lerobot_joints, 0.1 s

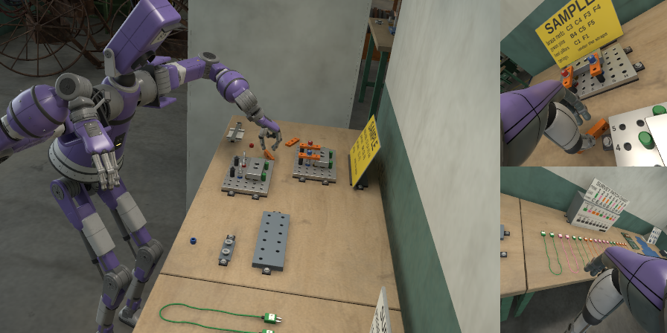R joints 145 93 -77 124 -98 102 -132, 375 -406 318, 0 0 -100, 92 -38 0, 96, tips 15 -12 123, 21 106 124, 4 106 125, -13 107 122. L joints 126 92 -113 121 45 -69 80, 433 446 67, 0 1 -100, -77 -63 0, 25, tips 15 -27 125, 24 -67 126, 6 -67 126, -10 -40 66. Torso joints 426. Base. Camera 1177 -1189 954, -39 78 -48, 87 48 7
{"right_j1.pos": 145.1, "right_j2.pos": 92.6, "right_j3.pos": -77.5, "right_j4.pos": 123.8, "right_j5.pos": -97.6, "right_j6.pos": 101.8, "right_j7.pos": -131.9, "right_grip.pos": 100, "right_thumb_x.pos": 15.0, "right_thumb_y.pos": -12.1, "right_thumb_z.pos": 123.1, "right_index_x.pos": 21.1, "right_index_y.pos": 105.7, "right_index_z.pos": 124.2, "right_middle_x.pos": 4.0, "right_middle_y.pos": 106.3, "right_middle_z.pos": 125.3, "right_ring_x.pos": -12.5, "right_ring_y.pos": 106.7, "right_ring_z.pos": 121.6, "left_j1.pos": 125.5, "left_j2.pos": 92.0, "left_j3.pos": -112.5, "left_j4.pos": 121.0, "left_j5.pos": 45.2, "left_j6.pos": -68.6, "left_j7.pos": 80.0, "left_grip.pos": 26, "left_thumb_x.pos": 14.9, "left_thumb_y.pos": -27.3, "left_thumb_z.pos": 124.8, "left_index_x.pos": 24.0, "left_index_y.pos": -66.7, "left_index_z.pos": 125.9, "left_middle_x.pos": 5.9, "left_middle_y.pos": -66.8, "left_middle_z.pos": 125.6, "left_ring_x.pos": -10.1, "left_ring_y.pos": -40.5, "left_ring_z.pos": 65.8, "t1.pos": 426.3, "forward.pos": 0.0, "left.pos": 0.0, "turn_left.pos": 0.0}

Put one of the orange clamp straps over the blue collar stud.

{"right_j1.pos": 145.1, "right_j2.pos": 92.6, "right_j3.pos": -77.5, "right_j4.pos": 123.8, "right_j5.pos": -97.6, "right_j6.pos": 101.8, "right_j7.pos": -131.9, "right_grip.pos": 100, "right_thumb_x.pos": 14.9, "right_thumb_y.pos": -12.0, "right_thumb_z.pos": 123.1, "right_index_x.pos": 21.1, "right_index_y.pos": 105.6, "right_index_z.pos": 124.3, "right_middle_x.pos": 3.9, "right_middle_y.pos": 106.3, "right_middle_z.pos": 125.3, "right_ring_x.pos": -12.6, "right_ring_y.pos": 106.7, "right_ring_z.pos": 121.6, "left_j1.pos": 124.4, "left_j2.pos": 91.5, "left_j3.pos": -113.0, "left_j4.pos": 120.2, "left_j5.pos": 43.9, "left_j6.pos": -70.0, "left_j7.pos": 84.6, "left_grip.pos": 27, "left_thumb_x.pos": 15.0, "left_thumb_y.pos": -26.3, "left_thumb_z.pos": 124.9, "left_index_x.pos": 24.1, "left_index_y.pos": -67.2, "left_index_z.pos": 125.9, "left_middle_x.pos": 5.9, "left_middle_y.pos": -67.4, "left_middle_z.pos": 125.6, "left_ring_x.pos": -10.1, "left_ring_y.pos": -40.5, "left_ring_z.pos": 65.9, "t1.pos": 426.3, "forward.pos": 0.0, "left.pos": -0.1, "turn_left.pos": 0.0}
